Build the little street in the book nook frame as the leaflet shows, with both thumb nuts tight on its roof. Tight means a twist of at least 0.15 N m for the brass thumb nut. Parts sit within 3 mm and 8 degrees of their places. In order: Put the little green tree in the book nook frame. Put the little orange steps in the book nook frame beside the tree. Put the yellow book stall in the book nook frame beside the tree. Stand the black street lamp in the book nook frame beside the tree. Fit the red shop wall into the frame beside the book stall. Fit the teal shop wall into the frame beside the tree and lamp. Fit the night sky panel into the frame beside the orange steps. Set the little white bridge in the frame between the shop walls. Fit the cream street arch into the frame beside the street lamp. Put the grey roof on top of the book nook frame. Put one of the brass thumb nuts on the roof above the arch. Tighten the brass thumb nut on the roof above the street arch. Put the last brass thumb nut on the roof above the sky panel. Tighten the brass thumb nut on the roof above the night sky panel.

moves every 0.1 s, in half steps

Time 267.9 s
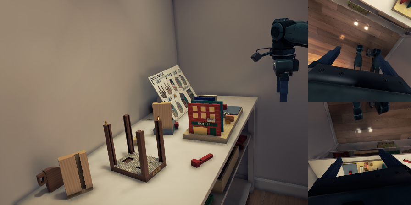C516 R647565550500600500465499406110e706523595 L609566462500600500535500594110e633523392

hold
R500498500 L500496500
R500488500e500488500 L500488500e500488500
R500476500e500476500 L500476500e500476500
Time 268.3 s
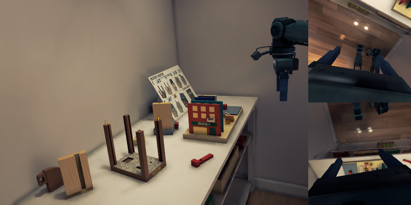C516 R647563550500600500465499406110e706522595 L609564462500600500535500594110e633522393

R500466500e500464500 L500466500e500464500
R500458500e500460500 L500458500e500460500
R500448500e500456498 L500448500e500456502
R500448500e500456498 L500450500e500456502
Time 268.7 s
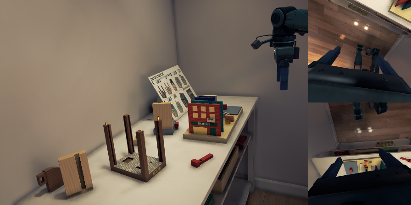C516 R647553550500600500465500406110e706513594 L609554462500600500535500594110e633514393

R500454500e500456500 L500456500e500456500
R500460500e500456500 L500458500e500456500
R500460500e500458500 L500458500e500458500
R500458500e500458500 L500458500e500458500
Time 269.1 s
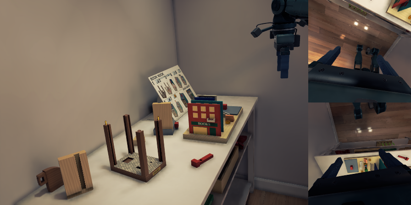C516 R647544550500600500465500406110e706504594 L609545462500600500535500594110e633505393

R500456500e500458500 L500456500e500456500
R500458500e500458500 L500458500e500458500
R500460500e500458500 L500460500e500460500
R500458500e500458500 L500460500e500460500
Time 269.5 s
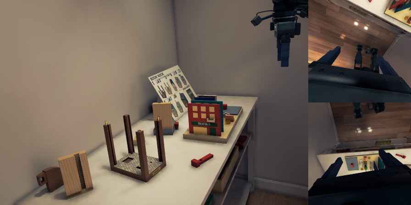C516 R647535550500600500465499406110e706495594 L609536462500600500535500594110e633496393

R500458500e500458500 L500458500e500458500
R500460500e500458500 L500460500e500458500
R500460500e500458500 L500460500e500458500
R500460500e500460500 L500460500e500458500
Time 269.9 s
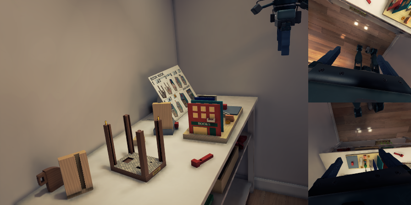C516 R647526550500600500465500406110e706486594 L609527462500600500535500594110e633487393

R500460500e500460500 L500460500e500460500
R500462500e500460500 L500460500e500460500
R500464500e500462502 L500464500e500462498
R500472500e500464502 L500472500e498464498
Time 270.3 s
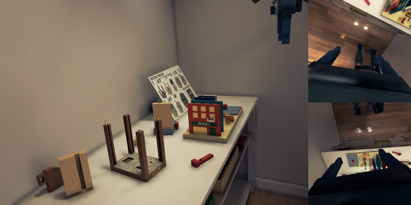C516 R647518550500600500465499406110e706478594 L609519462500600500535500594110e633478393

R500484500e500476502 L500484500e498476498
hold
hold
hold
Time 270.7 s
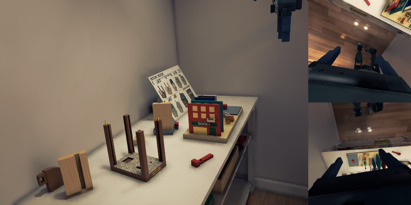C516 R647517550500600500465500406110e706475595 L609518462500600500535500594110e633475392

hold
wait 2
B504503502
B509507505
B515512508
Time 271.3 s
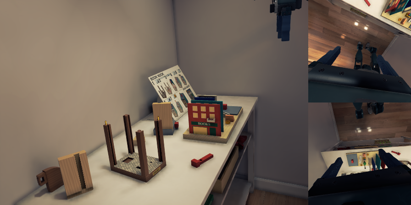C516 R646517549499600499466499406110e703475594 L608517462500600500535500594110e632475391

B520516511
B526520514
B530524517
B534527519
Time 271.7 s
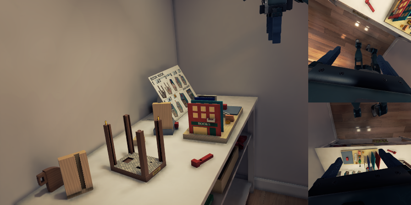C516 R632517543499600499469499405110e686475589 L597518454500600500532500595110e623475384

B538530521
B541533523
B544535524
B546537526
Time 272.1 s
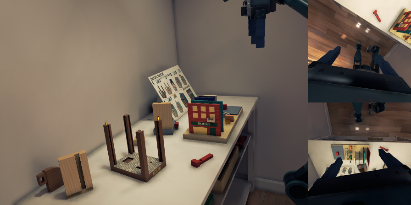C516 R605517528500600499476499403110e658475579 L576518437500600500524500597110e608475370

B548539527
B549540527
B550541527
B550540528
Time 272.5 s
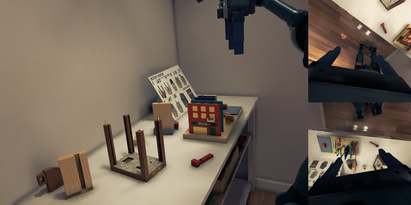C516 R575517509500600500484499401110e625475565 L554518416500600500517500599110e592475352

B549540528
B548539527
B546537526
B544535524
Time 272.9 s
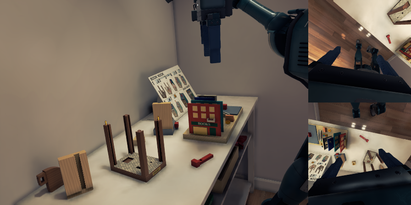C516 R548517489500600500492500400110e593475548 L535518394500600500509500600110e577475334

B541533523
B538530521
B534527519
B530524516
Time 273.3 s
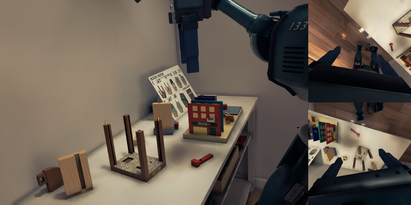C516 R528517471500600500498500400110e569475533 L520518376500600500502500600110e567475318

B525520514
B520516511
B514512508
B509507505
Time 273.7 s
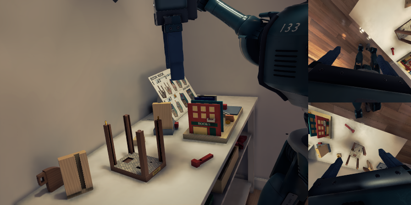C516 R517517460500600500502500400110e556475524 L513518365500600500499500600110e561475309

B504503503
hold
hold
hold
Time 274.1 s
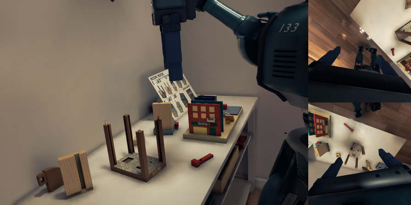C516 R516517459500600500502500400110e555475523 L513518364500600500498500600110e561475308

hold
R494512520500524500460
R489522544500552500460
R487532566500574500460
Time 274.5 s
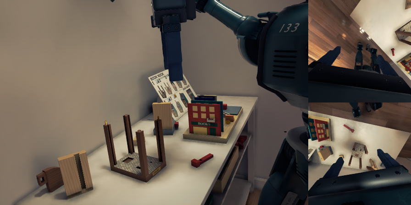C516 R515520463500600500484500401098e556476526 L513518364500600500498500600110e561475308

R482538576500588500460e533522541
R484542582500594500460e537524541
R486542582500596500465e537528541
R490542584500596500500e537532541
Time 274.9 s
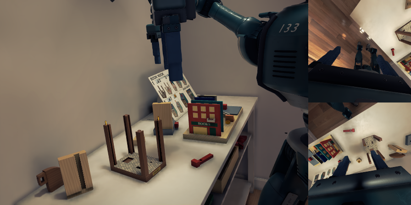C516 R512528480500600499426500432062e564482534 L513518364500600500498500600110e561475308

R494542584502596500500
R498540584502596500500
R502540584502596500500e535558539
R508542586500596502500e541560537
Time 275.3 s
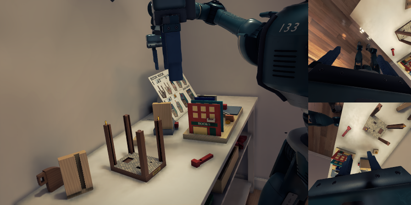C516 R511537498500600500400500497045e571492543 L513518364500600500498500600110e561475308

R512542588500594502500e545564535
R518540586502594500500e545566531
R522542587502596498500
R526542585500596500500
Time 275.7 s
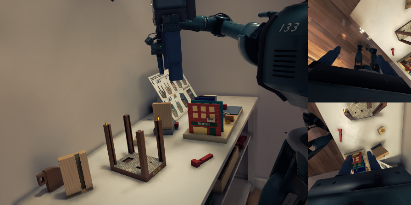C516 R515546517500600500422500562045e581505549 L513518364500600500498500600110e561475308

R530542585500596500500
R536542585502596500500
R540542583502596500500
R544540579500594500500
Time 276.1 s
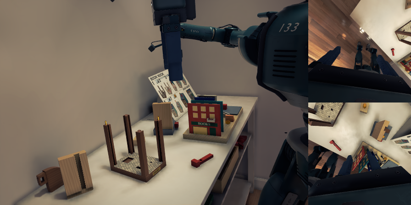C516 R523555535500600500481500598045e594519552 L513518364500600500498500600110e561475308

R550540579500594500500
R554542577502596500500e564544493
R558542575502596500500e564530491
R562542571500596500500e566518490
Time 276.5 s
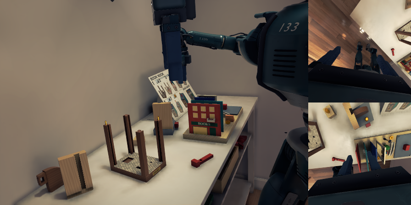C516 R535564552500600500549500587045e607529550 L513518364500600500498500600110e561475308

R566542570500594500500e564510487
R572542568500594498500e568504484
R577542564500596500500e564502481
R579542560502596500500e563512477
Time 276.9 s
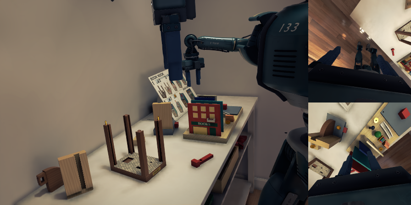C516 R550573566500600500594500535045e622530547 L513518364500600500498500600110e561475308

R581540556502594500500e561520473
R577538550500586500500e551524473
R569534544500576500500e539520477
R549526531500556500500
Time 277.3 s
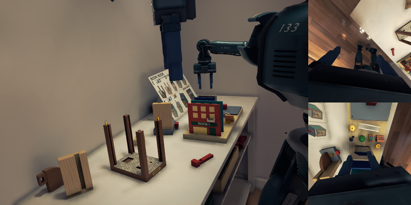C516 R566581577500600500596500472045e632535541 L513518364500600500498500600110e561475308

R534516521500536498500
R518508510500520498500
R508504506500510500500
R504502502500504500500
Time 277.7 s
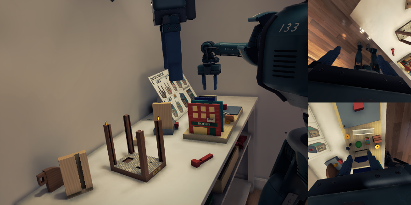C516 R571583580500600500589500454045e635535540 L513518364500600500498500600110e561475308

hold
hold
hold
hold
R498516502
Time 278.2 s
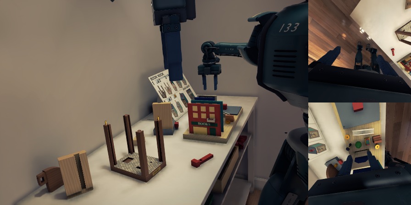C516 R571584580500600500589500454045e635535540 L513518364500600500498500600110e561475308

R496532502502500500500
R496542502e498512498
R496540502e496514498
R496540502500502500500
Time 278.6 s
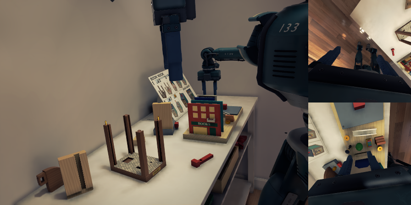C516 R571592580500600501589500454045e634537540 L513518364500600500498500600110e561475308

R498542502
R498552502
R498564500e496516498
R500574500e492520498
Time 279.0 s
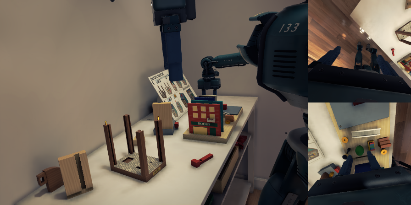C516 R570602580501600501588500453045e633539540 L513518364500600500498500600110e561475308

R500574500e492518498
R500558500e490514500
R500540500
R500522500
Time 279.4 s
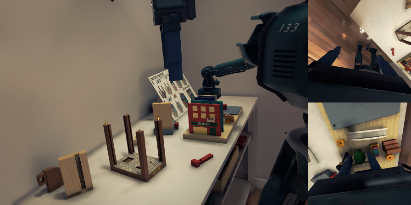C516 R570616580501600501588500453045e631542540 L513518364500600500498500600110e561475308

R500512500
hold
hold
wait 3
R500500500500500500460
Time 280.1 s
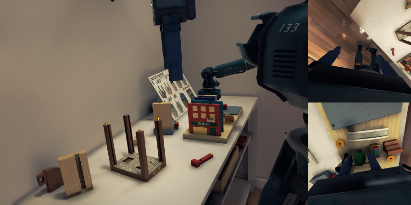C516 R570617580500600501588500453045e630542540 L513518364500600500498500600110e561475308

R500500500500500500460
R500500500500500500460
hold
hold
hold
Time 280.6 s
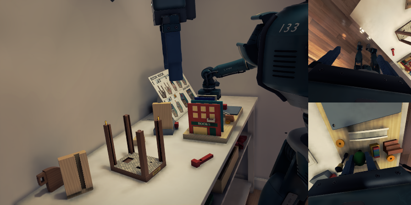C516 R570617580500600501588500453032e630542540 L513518364500600500498500600110e561475308

R500488500
R500470500
R500440500
R502412500e514484498
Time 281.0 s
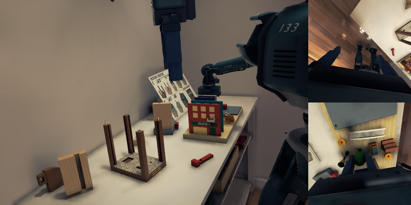C516 R570610580500600501588500453032e632540540 L513518364500600500498500600110e561475308

R502388500e514482498
R500374500e508478502
R498368498e500474508
R496366496e496454514
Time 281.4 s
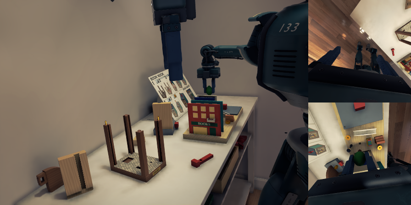C516 R570588580500600501588501453032e634536540 L513518364500600500498500600110e561475308

R479382478500502500500e494430518
R449408447e480426522
R424444422500504500500e465436523
R412480408
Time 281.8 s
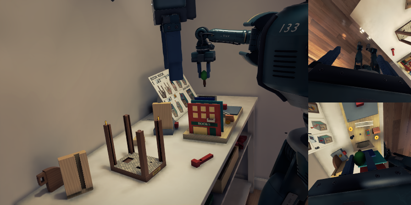C516 R561564571500600502587501452032e630522545 L513518364500600500498500600110e561475308

R408502402498504500500
R406506402498504500500
R406506404498506500500
R408506402
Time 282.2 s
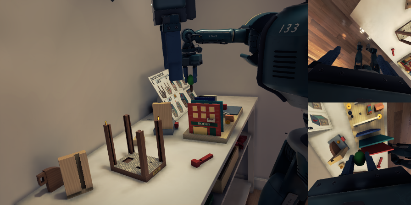C516 R541565550501600501586500449032e615519550 L513518364500600500498500600110e561476308

R408506404500504500500
R406506404500504500500
R406506404500506502500
R406506402500506502500
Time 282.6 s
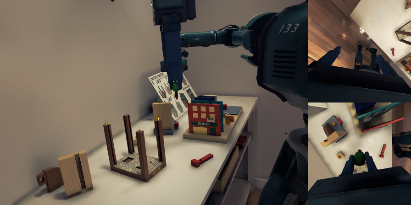C516 R523566532501600501585500447032e591517552 L513518364500600500498500600110e561476308

R406506404e378492477 Le500498500
R406506404500504500500e377490465
R406504404500504502500e383490455
R408506402500504502500e387492445
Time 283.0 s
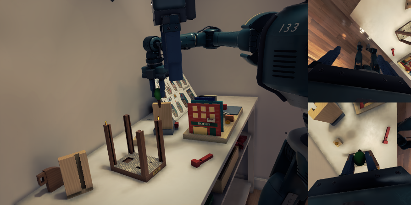C516 R500568509501600501582500443032e565516545 L513518364500600500498500600110e561475308

R410504408500504502500e395490438
R418504414500504502500e409492436
R434504430
R455504453500502500500
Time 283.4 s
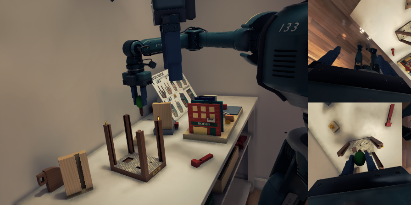C516 R483569491501600501581500441032e545514532 L512518364500600500498500600110e561475308

R473502473
R484500486
R492500494
R498500498
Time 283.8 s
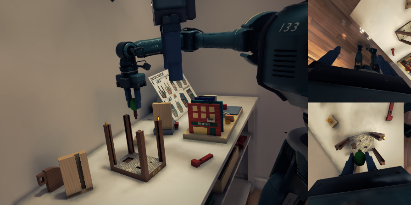C516 R479569487501600501580500441032e541515528 L513518364500600500498500600110e561475308

hold
hold
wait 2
R502522498498500502500
R504548496
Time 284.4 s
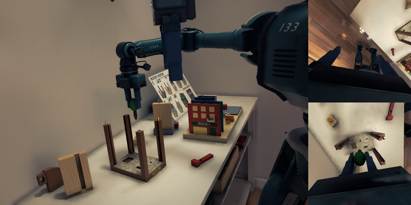C516 R479570487500600501580500441032e541515528 L513518364500600500498500600110e561475308

R504578496
R500598498
R500612500
R500612500
